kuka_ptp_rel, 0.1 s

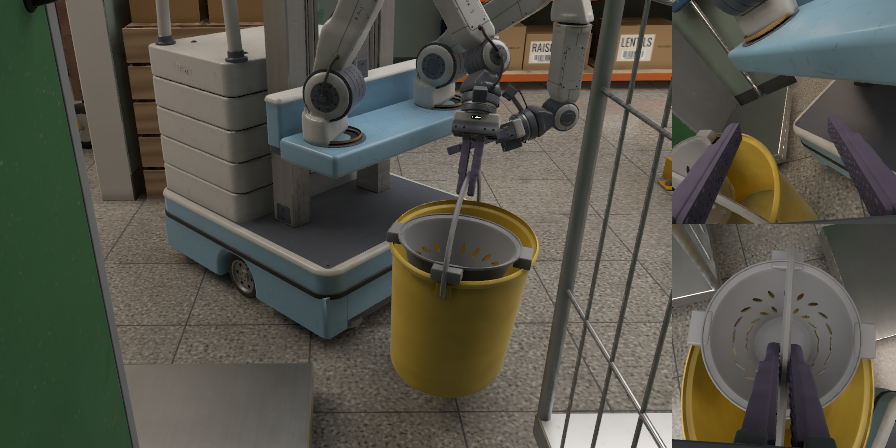R joints -25 14 133 -50 44 -50, 609 -178 468, 23 -49 -84, -90 -43 0, 8. L joints 10 44 136 49 76 -25, 444 35 452, -50 -83 -24, -73 55 -41, 80. Torso joints 192. Camera 1209 -1100 925, -64 63 -44, 71 71 -1

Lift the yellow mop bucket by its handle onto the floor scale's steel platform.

R: PTP_REL {A1 0.42, A2 -1.22, A3 -0.07, A4 0.92, A5 0.46, A6 -1.70}
R: GRIP(0.2)
